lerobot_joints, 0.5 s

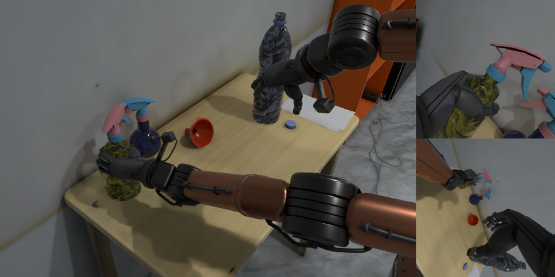R joints -80 62 -66 83 12 41 9, 509 107 1015, 7 -33 -94, 98 20 0, 61, tips 13 3 105, 18 75 106, 3 76 105, -11 76 102. L joints 22 79 20 48 -11 -29 54, 814 276 844, 86 -48 -17, -48 -87 0, 39, tips 12 -15 103, 17 -67 104, 4 -67 104, -10 -74 102. Torso joints 25. Camera 249 670 1421, 47 -62 -63, -78 -62 3
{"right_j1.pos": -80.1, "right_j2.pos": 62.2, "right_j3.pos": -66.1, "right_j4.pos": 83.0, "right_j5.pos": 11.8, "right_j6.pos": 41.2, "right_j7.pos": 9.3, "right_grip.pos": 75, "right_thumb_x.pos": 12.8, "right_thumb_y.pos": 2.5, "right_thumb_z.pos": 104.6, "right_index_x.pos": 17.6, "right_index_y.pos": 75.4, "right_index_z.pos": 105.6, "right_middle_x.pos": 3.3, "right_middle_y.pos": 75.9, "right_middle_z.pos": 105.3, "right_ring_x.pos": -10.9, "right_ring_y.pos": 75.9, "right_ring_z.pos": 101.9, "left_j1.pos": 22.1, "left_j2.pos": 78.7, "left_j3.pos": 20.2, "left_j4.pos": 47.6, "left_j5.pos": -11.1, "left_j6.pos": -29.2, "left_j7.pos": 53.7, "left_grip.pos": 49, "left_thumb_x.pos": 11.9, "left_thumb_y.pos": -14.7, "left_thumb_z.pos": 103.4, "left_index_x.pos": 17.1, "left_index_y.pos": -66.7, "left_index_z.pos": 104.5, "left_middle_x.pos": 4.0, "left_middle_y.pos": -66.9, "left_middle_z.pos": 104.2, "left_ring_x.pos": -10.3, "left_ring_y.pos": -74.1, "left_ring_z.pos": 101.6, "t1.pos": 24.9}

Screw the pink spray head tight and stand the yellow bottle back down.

{"right_j1.pos": -79.9, "right_j2.pos": 62.3, "right_j3.pos": -66.1, "right_j4.pos": 82.9, "right_j5.pos": 11.8, "right_j6.pos": 41.3, "right_j7.pos": 9.3, "right_grip.pos": 75, "right_thumb_x.pos": 12.6, "right_thumb_y.pos": 2.6, "right_thumb_z.pos": 104.7, "right_index_x.pos": 17.5, "right_index_y.pos": 75.9, "right_index_z.pos": 105.5, "right_middle_x.pos": 3.3, "right_middle_y.pos": 76.5, "right_middle_z.pos": 105.0, "right_ring_x.pos": -10.9, "right_ring_y.pos": 76.7, "right_ring_z.pos": 101.9, "left_j1.pos": 21.6, "left_j2.pos": 81.8, "left_j3.pos": 20.5, "left_j4.pos": 41.6, "left_j5.pos": -12.8, "left_j6.pos": -26.5, "left_j7.pos": 54.8, "left_grip.pos": 30, "left_thumb_x.pos": 14.0, "left_thumb_y.pos": -40.0, "left_thumb_z.pos": 98.2, "left_index_x.pos": 16.7, "left_index_y.pos": -53.5, "left_index_z.pos": 103.4, "left_middle_x.pos": 4.1, "left_middle_y.pos": -62.0, "left_middle_z.pos": 103.2, "left_ring_x.pos": -9.9, "left_ring_y.pos": -67.8, "left_ring_z.pos": 101.5, "t1.pos": 24.9}
